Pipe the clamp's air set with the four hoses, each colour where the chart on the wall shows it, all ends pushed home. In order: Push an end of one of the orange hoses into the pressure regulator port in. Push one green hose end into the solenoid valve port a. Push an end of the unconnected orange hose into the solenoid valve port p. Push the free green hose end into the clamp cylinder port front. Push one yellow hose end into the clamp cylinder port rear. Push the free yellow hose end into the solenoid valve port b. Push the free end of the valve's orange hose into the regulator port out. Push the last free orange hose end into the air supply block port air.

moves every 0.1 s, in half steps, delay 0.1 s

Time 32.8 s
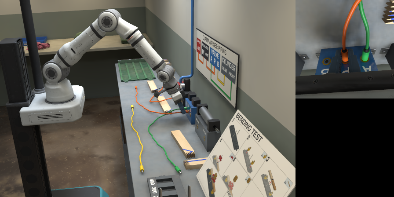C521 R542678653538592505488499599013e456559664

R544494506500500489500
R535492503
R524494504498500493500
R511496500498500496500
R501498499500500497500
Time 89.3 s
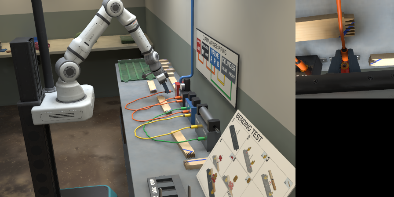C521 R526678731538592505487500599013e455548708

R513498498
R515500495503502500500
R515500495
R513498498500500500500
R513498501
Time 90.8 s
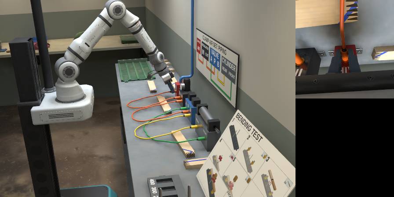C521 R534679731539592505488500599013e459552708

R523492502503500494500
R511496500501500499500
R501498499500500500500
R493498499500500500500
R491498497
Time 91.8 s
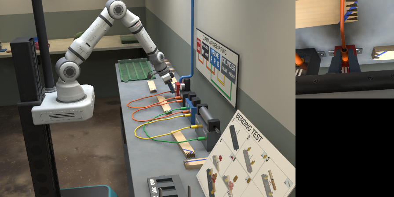C521 R534678731539592505488500599013e459551707

hold
R500500500
hold
hold
hold
R500500500500500500517
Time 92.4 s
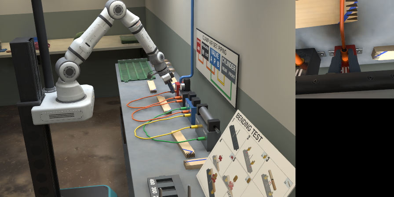C521 R534678731539592505488500599013e459551707

hold
hold
hold
R496494499
R486480497500500503500
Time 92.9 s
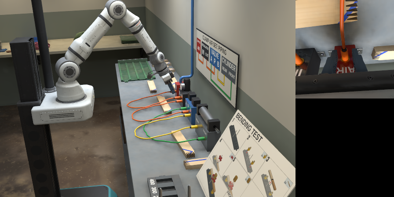C521 R534679732539592505488500599030e459551707

R476462496
R467444496
R459434494
R449422493
R438416493
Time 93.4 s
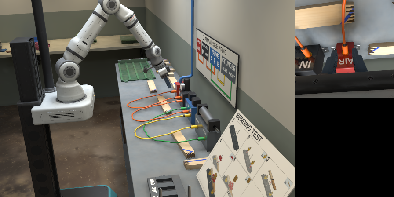C521 R527667730538592505488499599030e449542704

R431418492
R431426492
R439438491
R448450494
R460462495
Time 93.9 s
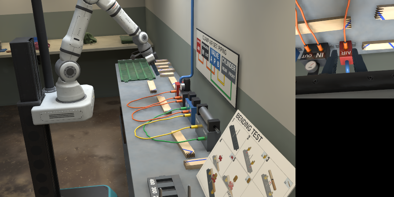C521 R508646728538592506488499599030e423527695

R473474496
R486488497
hold
hold
hold
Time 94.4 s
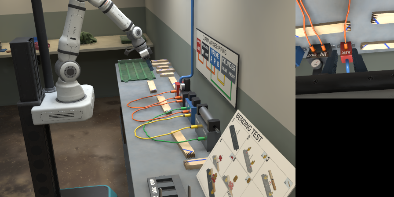C521 R503641727538592505488499599030e419525693

hold
hold
hold
hold
hold
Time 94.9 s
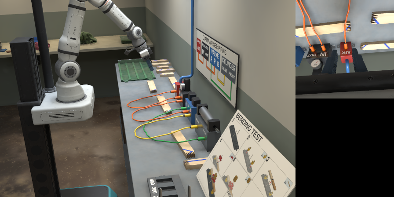C521 R503641728538592505488499599030e419525693

hold
hold
hold
hold
hold
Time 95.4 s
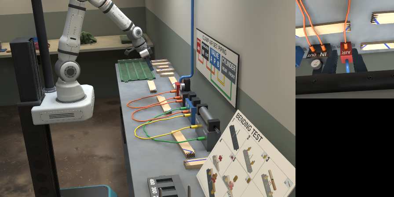C521 R503641728538592505488499599030e419525693

done
